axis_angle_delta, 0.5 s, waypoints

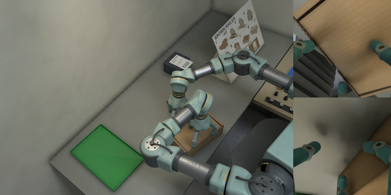R 565 18 50, -5 14 -99, -98 16 7, 81, tips 0 -49 146, 42 24 146, -42 24 146. L 400 46 93, -5 1 -100, 99 -16 -6, 103, tips 0 60 147, 52 -29 147, -52 -29 147. Base. Camera 19 625 1208, 50 -39 -77, -69 -72 -8

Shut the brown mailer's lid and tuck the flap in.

right position: 1.0 -0.3 0.2; gripper: 8.1; thumb: 0.0 0.0 0.0; index: 0.0 0.0 0.0; middle: 0.0 0.0 0.0
left position: 0.2 0.5 2.0; rotation: 0.23 0.97 0.00 1.0; gripper: 10.2; thumb: 0.0 -0.2 0.0; index: 0.0 -0.1 0.0; middle: 0.0 0.0 0.0
